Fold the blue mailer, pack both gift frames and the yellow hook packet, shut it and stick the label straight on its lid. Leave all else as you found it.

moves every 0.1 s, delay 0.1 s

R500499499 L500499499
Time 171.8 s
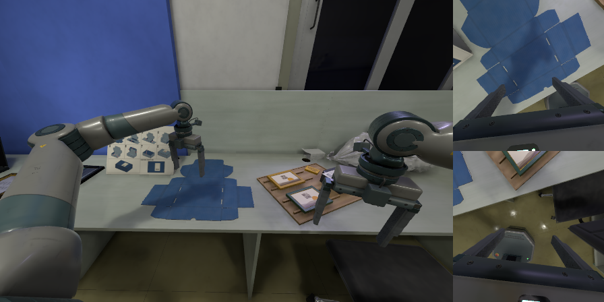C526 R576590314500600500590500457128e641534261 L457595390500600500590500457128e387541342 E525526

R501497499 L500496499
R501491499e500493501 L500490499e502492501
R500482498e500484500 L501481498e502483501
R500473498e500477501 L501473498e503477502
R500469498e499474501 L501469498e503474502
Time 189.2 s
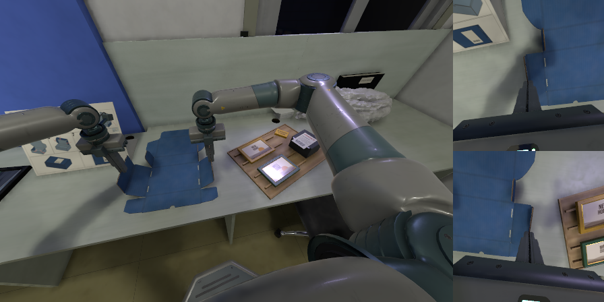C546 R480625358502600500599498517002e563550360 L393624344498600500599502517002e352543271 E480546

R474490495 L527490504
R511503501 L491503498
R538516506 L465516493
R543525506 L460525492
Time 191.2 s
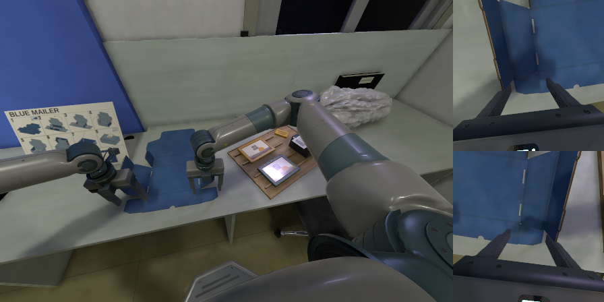C546 R478645331495600499598505517096e560564359 L404645319505600501598495517096e345554259 E480546

hold
hold
hold
R501500500
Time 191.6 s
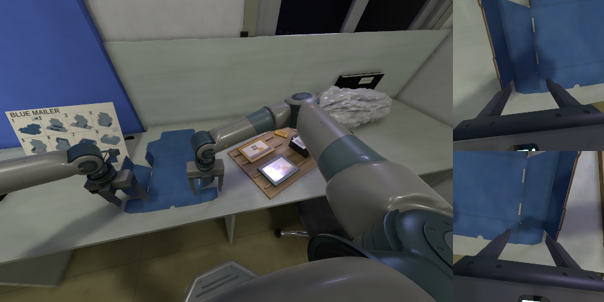C546 R478646331495600499598505517096e560565359 L404646319505600501598495517096e345554259 E480546

L500499500
R501500500
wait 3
R501507500 L502507500
R501514501 L503514501
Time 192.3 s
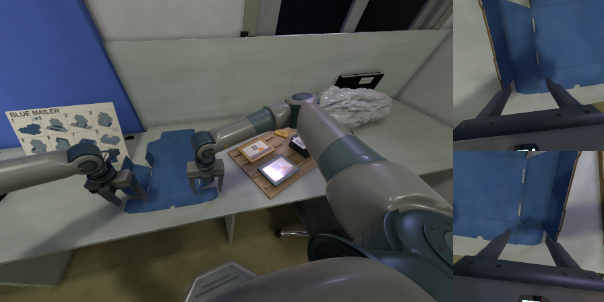C546 R478646331495600499598505517096e561565359 L404646319505600501598495517096e345554259 E480546

R500516501 L503516500
R499513500 L503513500
R498507499 L504507499
R498503498 L505503500
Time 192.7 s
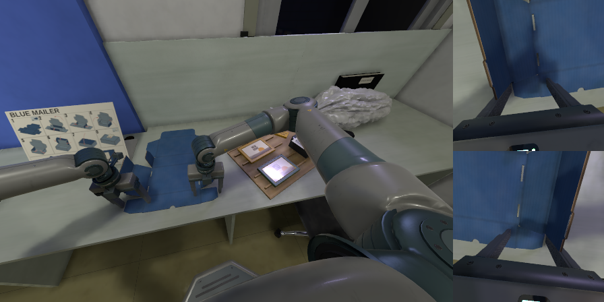C546 R478651332495600499598505517096e560569359 L405651319505600501598495517096e345557260 E480546

R495503498 L507502500
R493502498 L509501501
R492497498 L509496501
R493491498 L507490500
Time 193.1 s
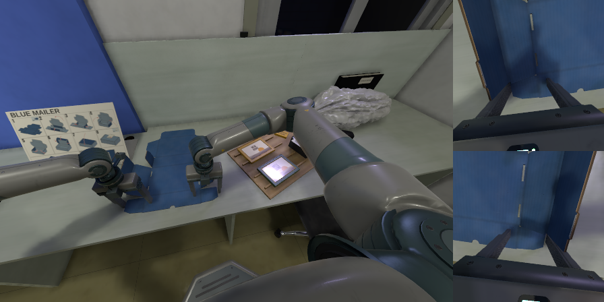C546 R477651332497600499599503517096e558569359 L406651320503600501599497517096e346558262 E480546

R493483498500500504500 L507482500500500497500
R492477497499500505500 L509477500501500496500
R490473496499500508500 L512473501502500492500
R487472496498500511500 L515473501502500489500
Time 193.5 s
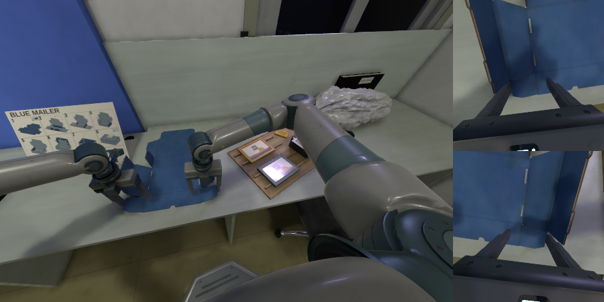C546 R476646332495600499598505517097e558566359 L407646320505600501598495517097e346556261 E480546

R484471496497500516500 L518472502502500484500
R481471496497500520500 L521472502503501481500
R478473495496500523500 L524473503504501478500
R475476495496500524500e533510494 L526476503504500476500e490506478
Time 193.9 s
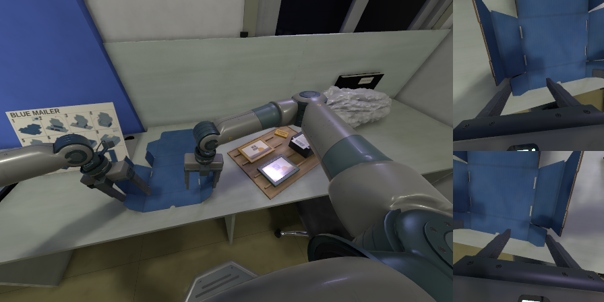C546 R471636331479598497596521516097e564564359 L411635321521598504596479517097e343554256 E480546

R473480494496499525500e532514493 L528480503504500475500
R471485494496500524488 L528485504504500476488
R472495495496500521500 L527495503503500479500
R475504495497500517484 L525505503503500483473
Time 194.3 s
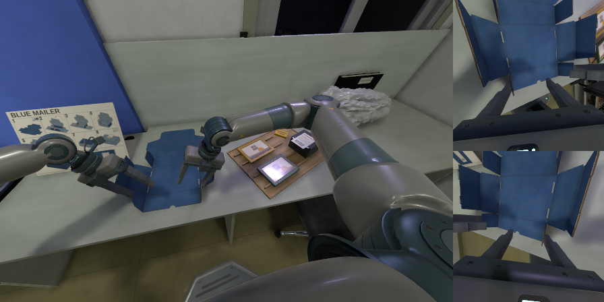C546 R462628330454589492587546515084e574566358 L420628323546588508587453515084e340555249 E480546

R481518496498500511500 L521517502
R485526496499500506488 L517526502501500495488
R491531497 L511531501
R495532498 L507532500
